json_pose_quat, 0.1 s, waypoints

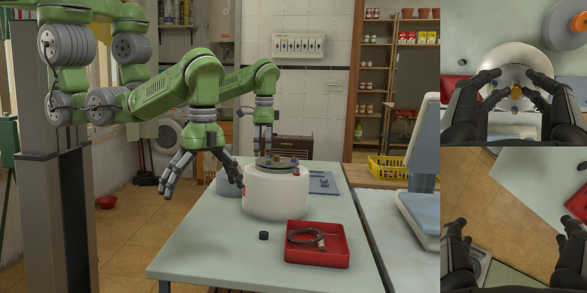R 507 -376 228, 0 0 -100, 76 66 0, 126, tips 19 -85 140, 18 85 140, -18 85 140, -18 -85 140. L 579 114 211, 1 1 -100, -6 100 1, 40, tips 18 28 147, 18 -28 147, -18 -11 144, -18 22 146. Base. Camera 728 -1175 503, -22 95 -21, 97 23 1
{"right": {"position": [0.507, -0.376, 0.228], "rotation": [0.000, -0.415, -0.910, -0.001], "gripper": 0.126, "thumb": [0.019, -0.085, 0.140], "index": [0.018, 0.085, 0.140], "middle": [-0.018, 0.085, 0.140], "ring": [-0.018, -0.085, 0.140]}, "left": {"position": [0.579, 0.114, 0.211], "rotation": [0.004, -0.028, 1.000, 0.004], "gripper": 0.040, "thumb": [0.018, 0.028, 0.147], "index": [0.018, -0.028, 0.147], "middle": [-0.018, -0.011, 0.144], "ring": [-0.018, 0.022, 0.146]}, "base": [0.000, 0.000, 0.000]}

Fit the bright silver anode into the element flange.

{"right": {"position": [0.506, -0.376, 0.228], "rotation": [-0.001, -0.413, -0.911, -0.001]}, "left": {"position": [0.578, 0.114, 0.191], "rotation": [0.001, -0.028, 1.000, -0.002], "thumb": [0.018, 0.027, 0.147], "middle": [-0.018, -0.002, 0.140], "ring": [-0.018, 0.012, 0.143]}, "base": [0.000, 0.000, 0.001]}
